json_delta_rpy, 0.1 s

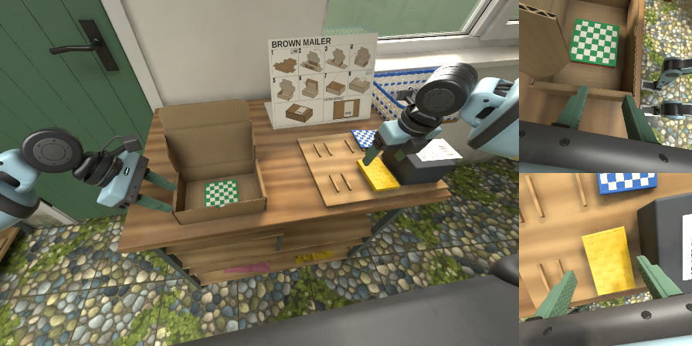R 512 -402 86, 15 -4 -99, -1 -100 4, 82. L 497 150 74, -3 -59 -81, -100 8 -2, 47. Base. Head -10 50. Camera 205 -14 474, 63 -11 -77, -18 -98 0

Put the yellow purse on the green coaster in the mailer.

{"right": {"position": {"x": 2.2, "y": -1.2, "z": -11.0}}}
